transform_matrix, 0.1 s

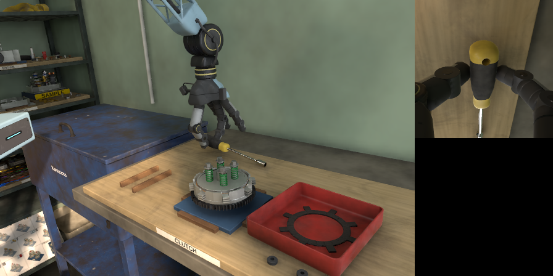R 663 297 67, 0 0 -100, 63 77 0, 29, tips 0 -28 176, 30 114 166, 0 24 178, -30 115 165. Camera 723 -590 371, -7 94 -32, 100 5 -7
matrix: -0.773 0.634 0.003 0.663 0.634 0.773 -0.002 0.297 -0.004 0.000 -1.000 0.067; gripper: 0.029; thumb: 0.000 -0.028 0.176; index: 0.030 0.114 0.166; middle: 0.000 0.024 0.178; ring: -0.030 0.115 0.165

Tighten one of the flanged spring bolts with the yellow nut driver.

matrix: -0.773 0.634 0.024 0.673 0.634 0.773 -0.026 0.289 -0.035 -0.004 -0.999 0.114; gripper: 0.013; thumb: 0.000 -0.023 0.174; index: 0.030 0.108 0.170; middle: 0.000 0.018 0.176; ring: -0.030 0.107 0.170
